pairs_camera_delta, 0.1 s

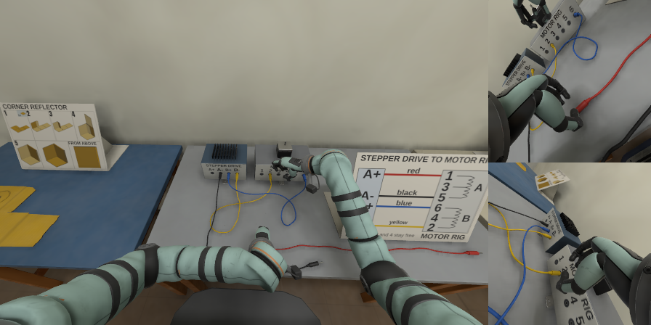R 134 44 633, -22 53 82, -73 -65 23, 14, tips 14 21 91, 14 58 92, 5 37 62. L 58 266 540, 0 70 72, -3 72 -70, 14, tips 14 -21 90, 14 -58 92, 5 -37 62. Base. Camera 599, 0 -70 -71

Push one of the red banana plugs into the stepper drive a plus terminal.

R: position x=+0 y=+0 z=+0 thumb thumb_x=+0 thumb_y=+0 thumb_z=+0 middle middle_x=+0 middle_y=-1 middle_z=+0 | L: position x=+10 y=+11 z=+11 rotation rx=+0.0 ry=-0.4 rz=-0.4 grip=+1 thumb thumb_x=+0 thumb_y=+0 thumb_z=+0 index index_x=-1 index_y=-1 index_z=+0 middle middle_x=+0 middle_y=+0 middle_z=+0
